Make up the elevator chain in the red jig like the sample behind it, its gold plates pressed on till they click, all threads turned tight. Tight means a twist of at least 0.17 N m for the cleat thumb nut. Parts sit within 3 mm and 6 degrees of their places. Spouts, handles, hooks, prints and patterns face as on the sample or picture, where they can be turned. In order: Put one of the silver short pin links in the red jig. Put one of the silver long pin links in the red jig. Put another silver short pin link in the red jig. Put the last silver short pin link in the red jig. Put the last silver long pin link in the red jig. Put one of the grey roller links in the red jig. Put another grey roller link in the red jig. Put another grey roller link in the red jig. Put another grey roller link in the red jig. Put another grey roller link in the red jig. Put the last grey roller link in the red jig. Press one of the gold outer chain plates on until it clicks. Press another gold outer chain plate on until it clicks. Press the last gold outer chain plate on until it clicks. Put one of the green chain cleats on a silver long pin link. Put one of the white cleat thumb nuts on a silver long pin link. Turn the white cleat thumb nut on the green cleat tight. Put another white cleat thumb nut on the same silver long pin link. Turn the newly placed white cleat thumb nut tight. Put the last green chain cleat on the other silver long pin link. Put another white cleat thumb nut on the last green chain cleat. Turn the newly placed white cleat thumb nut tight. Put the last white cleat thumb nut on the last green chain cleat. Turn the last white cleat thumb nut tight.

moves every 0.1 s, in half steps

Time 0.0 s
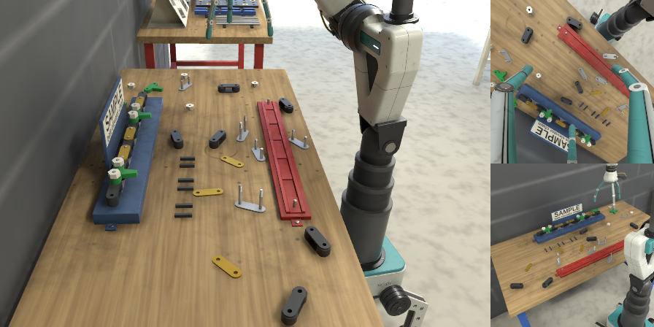C532 R497591567500600500522500402175t500404700i583548700m417548700e525533650

R502498498
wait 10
R500496502
R497494510502502502500
R489492521501506504500
R483488532501508506500e522500526
R477486543501510508500e530498531
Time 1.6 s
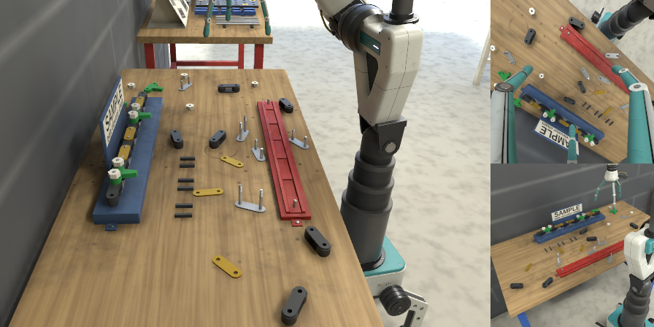C532 R495590570498600500520501402175t500404700i583548700m417548700e526533652

R472482554501512508500e537498536
R468482564500516510500e540502542
R464480576500518510500e545506547
R465478588500520512500e551508552
R465478600500520512500e556512555
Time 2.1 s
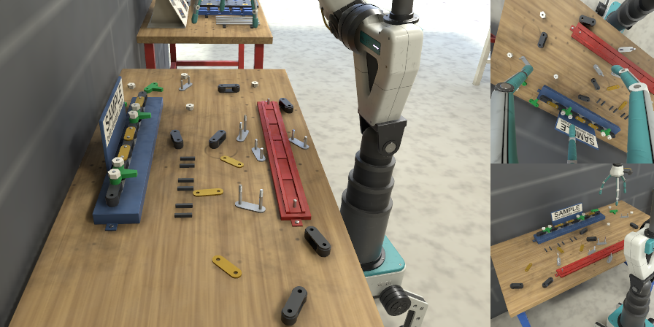C532 R487586584492600501509501400175t500404700i583548700m417548700e535533660

R467478610498522512500e560516558
R470482621499522510500e563524562
R473486627497524510500e563530562
R476492634497524510500e563538562
R481500637495524507500e563546562
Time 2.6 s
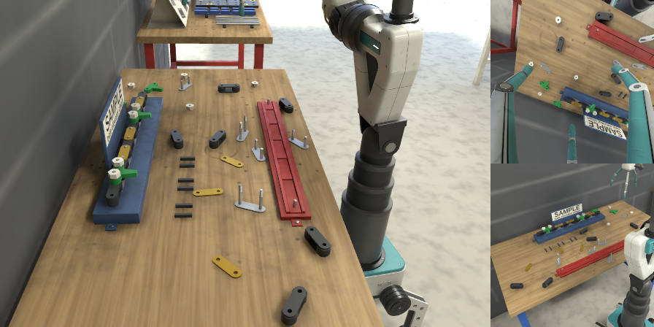C532 R480583610485599500492499400175t500404700i583548700m417548700e548538673

R487508640495522507500e561554562
R491518638493522505500e558564561
R496530635491520503500e552572558
R497544627492518501500e545578553
R497556617490514499500e535588550
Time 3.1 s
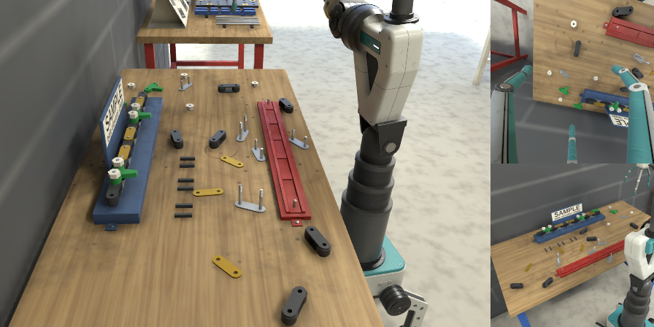C532 R477588639481598496477492403175t500404700i583548700m417548700e561551685

R498566605490512499500e526588542
R497576590490508497500e515592537
R493584574491504495500e505596531
R487590557491500493500e491594523
R482594540491496493500e485596518
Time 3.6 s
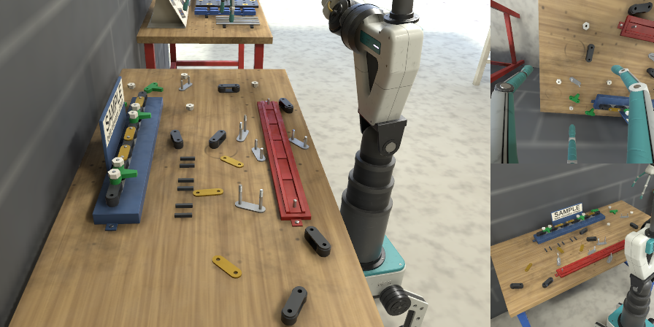C532 R476602657483598489472485405175t500404700i583548700m417548700e564570693

R479594521491494493500e474592510
R475590504493490493500e461584502
R471586490495486491500e454576495
R465582479497482491500e447570492
R462574468499482494500
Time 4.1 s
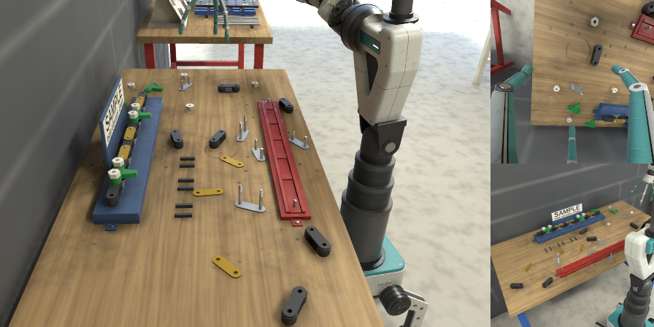C532 R470624659491598482478480404175t500404700i583548700m417548700e556587693

R462566460503480494500e438558481
R460558454505478497500e442536479
R459546451507478497500e437522474
R457536447509476497500e439514473
R461528450509478497500e440510471
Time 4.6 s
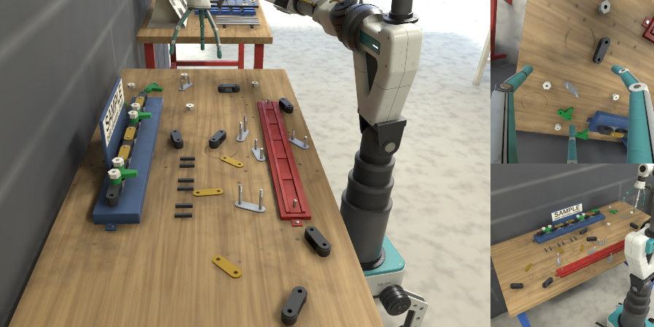C532 R462637650497599484493483402175t500404700i583548700m417548700e543596689

R463522452510478498500e440506469
R466514455510480500500e444500469
R468508457512480500500e450496470
R471504461512482502500e456492473
R475500466512484502500e457488473
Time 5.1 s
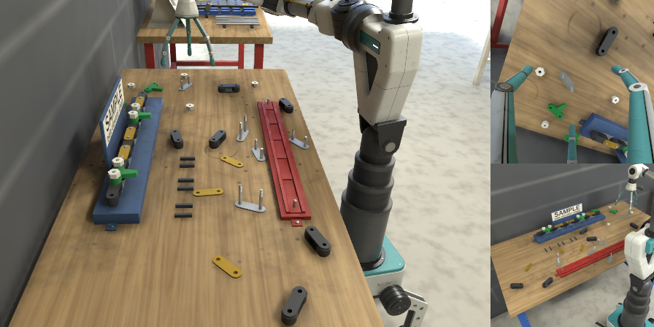C532 R454640642501600491507491401175t500404700i583548700m417548700e532596682

R478498472512486502500e469490479
R481494477510488501500e471490479
R485494480508490501500e474488482
R488494484508492501500
R492494489
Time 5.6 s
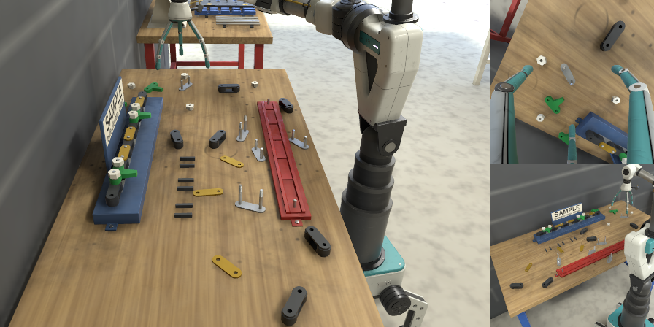C532 R450640638500600498516498401175t500404700i583548700m417548700e525593678

R495494491
R499496494502498500500
hold
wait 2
R504496499
hold
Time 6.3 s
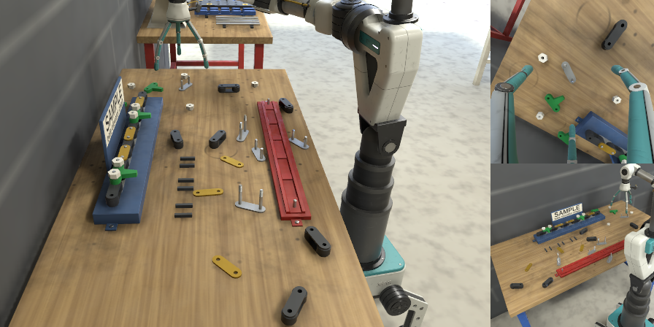C532 R449640637500600500518500402175t500404700i583548700m417548700e524593677

hold
R507494497
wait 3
R502496498
hold
hold
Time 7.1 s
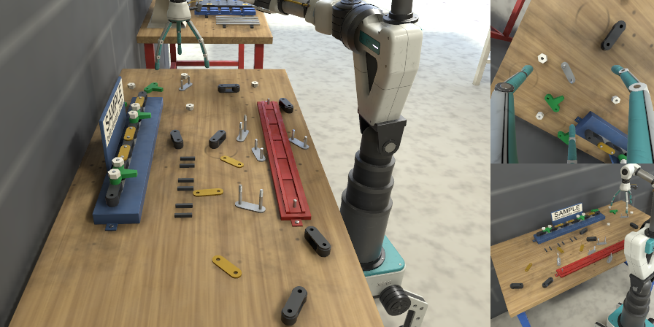C532 R449640637500600500518500402175t500404700i583548700m417548700e524593677

R502514498t500505500i496498500m504498500
R502536498t500510500i491495500m509495500
R502566498t500512500i490494500m510494500
R502584498t500511500i491494500m509495500
R502584498t500511500i491495500m509495500
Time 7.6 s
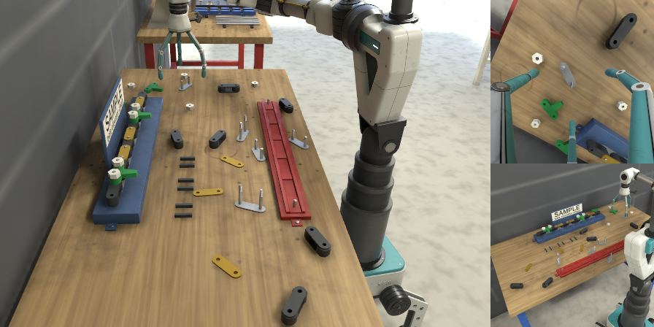C532 R449651637501600500518500402149t500419700i570540700m430541700e526595678

R502570498500500502500t500511500i490495500m509495500
R502548498t500511500i490495500m509495500
R504528499t500511500i491494500m509494500
Rt500511500i491494500m510494500
R502502498t500511500i490494500m510494500
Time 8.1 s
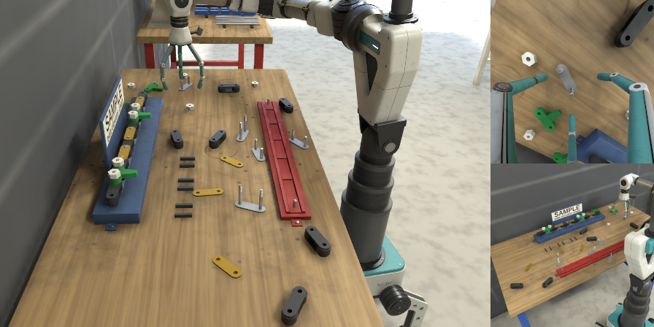C532 R449660637500600500518500402113t500438700i555531700m445531700e527598679

Rt500511500i490495500m510495500
R502498498t500511500i490495500m510495500
Rt500511500i490494500m510494500
Rt500512496i490494500m510494500
Rt500512486i490494490m510494491
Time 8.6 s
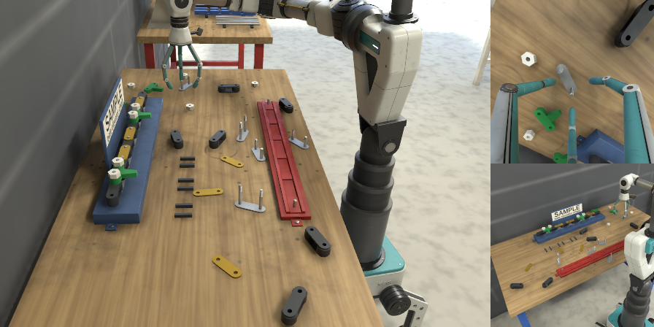C532 R449660637500600500518500402075t500458697i539522699m461523699e527598679

Rt500512476i490494479m510494480
Rt500512474i490494470m510494470
Rt500511483i491495479m509495478
Rt500510493i491495490m509495489
Rt500507498i492495497m509495497
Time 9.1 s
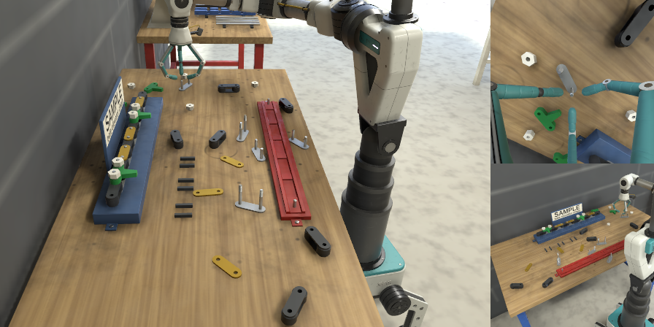C532 R449660637500600500518500402035t500477668i521512668m478512668e527598679

Rt500506499i495497499m505497499
Rt500505500i495497500m505497500
R500498498t500503499i497498499m503498499
Rt500509495i489494494m511494494
Rt500500501i499500500m501500500
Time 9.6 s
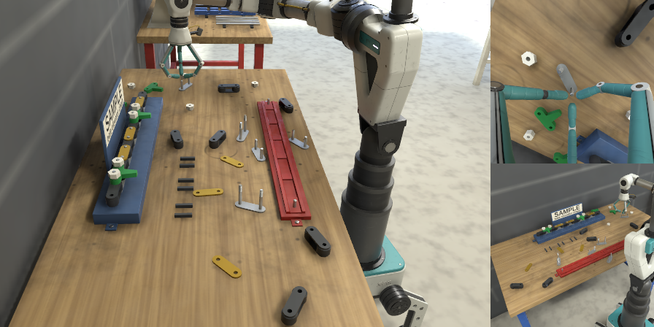C532 R449660637500600500518500402017t500485665i513507666m487508666e527598679

Rt500498502m498501502
hold
Ri502501501
hold
R502504498
R503516496
R503530496
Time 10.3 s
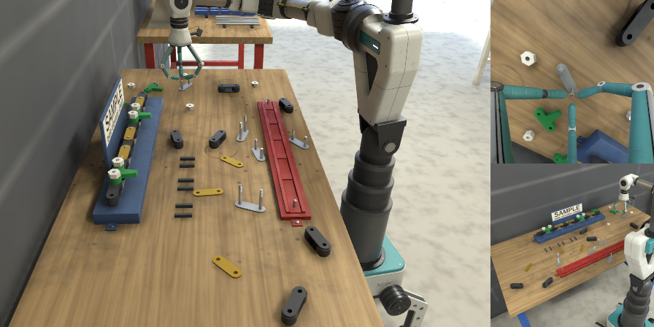C532 R449661637500600500518500402021t500483667i515509667m485509667e527599679

R502538498
R502536498
R500528498
R502518498
hold
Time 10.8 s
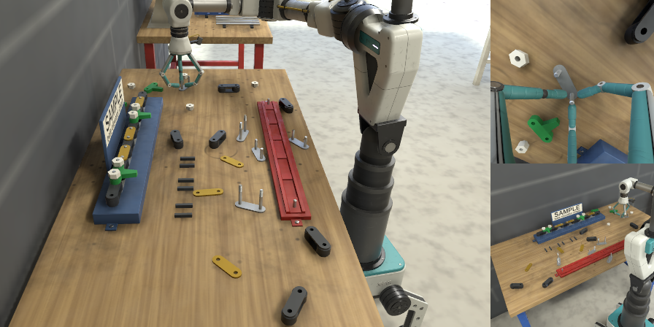C532 R449668636500600500518500402021t500483667i515509667m485509667e527601679

hold
hold
Rt500503500i498499500m502499500
Rt500505500i496497500m504498500
Rt500505500m504498500
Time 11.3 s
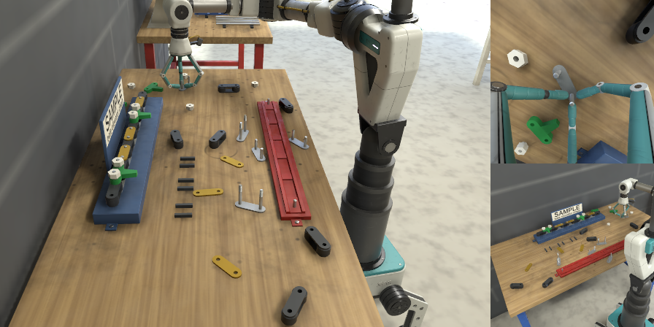C532 R449669636500600500518500402017t500486667i513508667m487508667e528601679

Rt500505500i496497500m504498500
Rt500505500i496498500m504497500
Rt500505500i496498500m504497500
Rt500505500i496498500m504498500
Rt500501499i499499499m502499499
Rt500503497i496498497m504498497
Rt500505496i493496495m507496495
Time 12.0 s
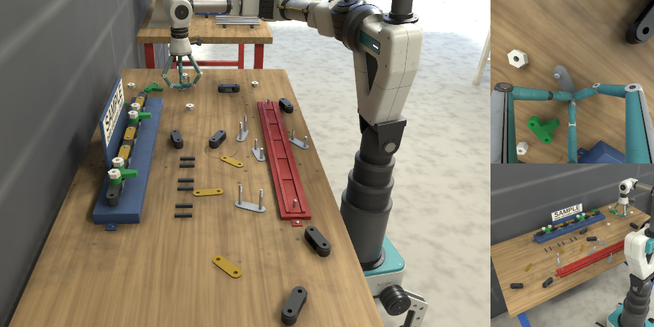C532 R449669636500600500518500402004t500492667i508504667m492505668e528601679

R502496498t500506496i492496495m508495495
R504488499
R508478501
R525468506500494500500
R545460513500486500500
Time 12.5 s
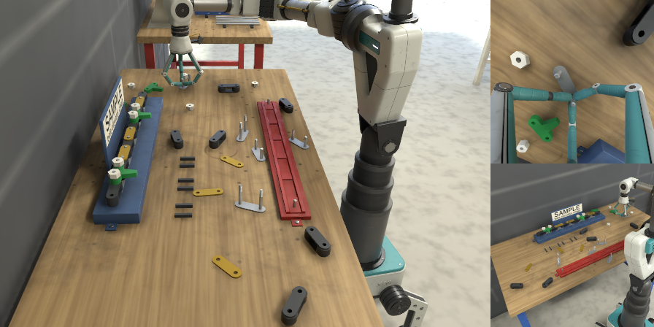C532 R449667637500600500518500402003t500493667i508504667m492504667e529600680

R568456520500474500500
R583454527500466500500
R595454530500460500500
R600456533500458498500
R602458534500456498500
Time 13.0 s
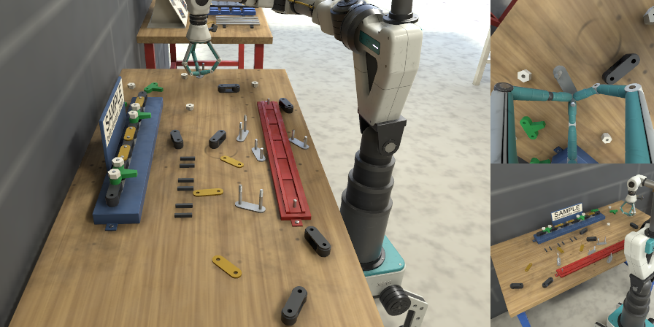C532 R466658643499600500541500409003t500493667i508504667m492504667e543595688

R602462532500458498500
R595466528500462498500
R583472525500470498500
R560484519500480500500
R541494512
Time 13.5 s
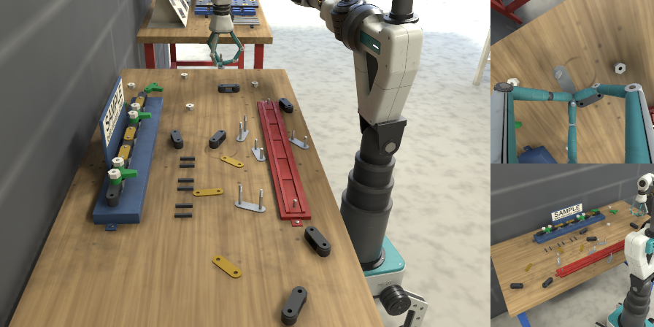C532 R483652648499600500561500421003t500493667i508504667m492504667e561589695

R521498505500496500500
R512498502500498498500
R504498499
hold
hold
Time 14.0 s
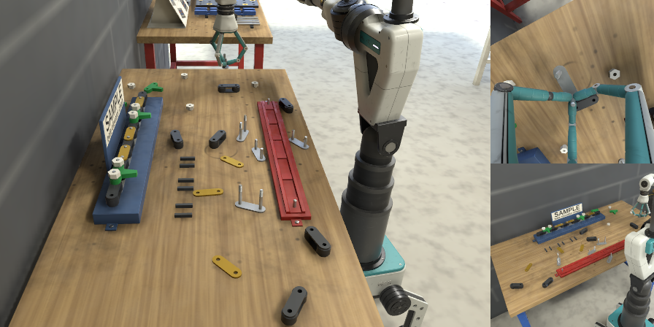C532 R487652650500600500564500423003t500493667i508504667m492504667e563588695

B500502500
B498510499
B496521498
R505492491 B493532497
B491542496
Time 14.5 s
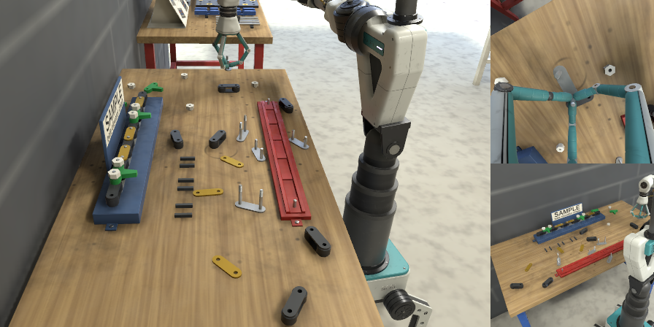C532 R490653645500600499563499423003t500493667i508504667m492504667e567588688

B489550496
B489556495
B488561494
B487564494
B486565494
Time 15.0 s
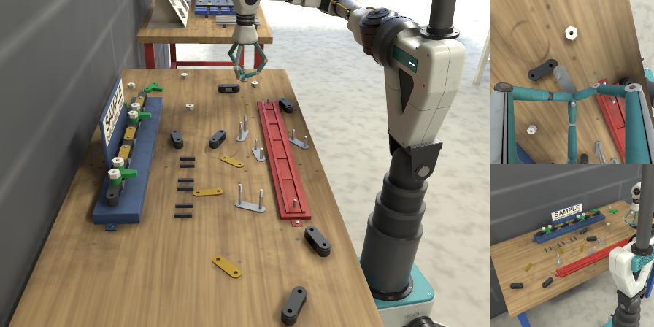C532 R504652620500600500562500422003t500493667i508504667m492504667e582588660

B486565494
B486563494
Rt500504498i492496495m508496495 B487560495
B489554495
B491547496
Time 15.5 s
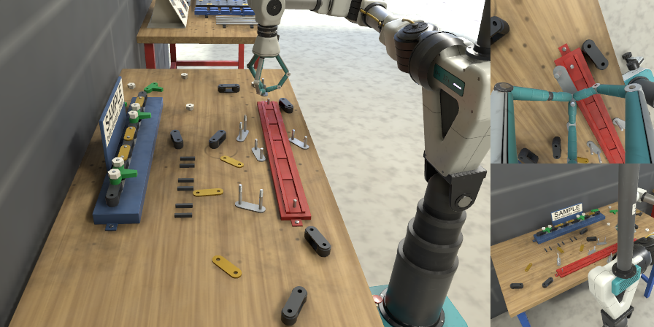C532 R521652588500600500560500420003t500493667i508504667m492504667e599588630

B492538496
B494528497
B496517498
B498507500
hold
